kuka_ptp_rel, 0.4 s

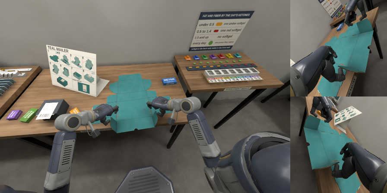R joints 76 18 -79 113 47 -73 -33, 437 -123 69, 16 16 -97, 68 70 22, 24, tips 19 21 105, 16 77 107, 6 43 75, -10 40 66, -21 39 60. L joints 77 17 -79 113 47 -73 -34, 437 122 69, 16 -16 -97, -67 70 -23, 25, tips 18 -20 105, 16 -77 107, 6 -43 75, -10 -40 66, -22 -39 59. Torso joints 566. Base. Head -9 50. Camera 104 -13 623, 63 -10 -77, -16 -99 0

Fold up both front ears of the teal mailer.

R: PTP_REL {A1 0.30, A2 -8.16, A3 -7.23, A4 0.77, A5 -11.65, A6 5.35, A7 4.27}
R: GRIP(27.0)
R: SET_thumb({thumb_x -0.3, thumb_y -1.6, thumb_z 0.0})
L: PTP_REL {A1 -0.48, A2 -6.97, A3 -7.25, A4 0.93, A5 -11.63, A6 5.37, A7 5.94}
L: GRIP(27.7)
L: SET_thumb({thumb_x -0.4, thumb_y 2.7, thumb_z 0.7})
